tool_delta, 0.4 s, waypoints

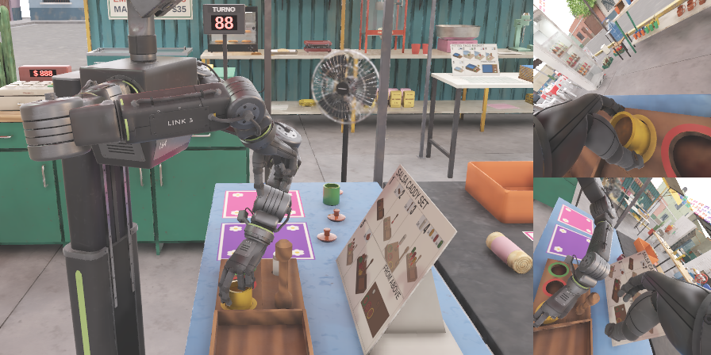R 8 350 1029, 0 100 0, 62 0 78, 44, tips 13 11 104, 20 67 105, 5 68 105, -8 34 56, -17 33 50. L -60 610 1101, 0 100 0, 62 0 78, 66, tips 13 0 105, 20 -78 105, 5 -78 105, -8 -33 53, -18 -32 48. Base. Camera 670, 0 31 95, 100 0 0

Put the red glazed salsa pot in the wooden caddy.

R500500500500500500501t499500500m500500500r500500499l500500500 L503513446500500495504t500503500i500497500m500497500r500500502l500500501 B500500500
